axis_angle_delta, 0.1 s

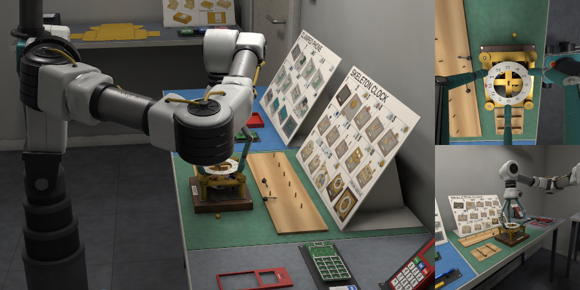R 434 -131 89, 0 0 -100, -82 58 0, 90, tips 0 -50 199, 46 26 200, -44 27 199. Camera 179 -1413 683, 17 91 -38, 98 -19 -1

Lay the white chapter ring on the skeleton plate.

position: -0.1 0.0 -0.3; rotation: -0.27 0.96 -0.01 0.5; gripper: 7.5; thumb: 0.0 0.7 -0.1; index: -1.1 -0.4 -0.1; middle: 1.0 -0.6 -0.1
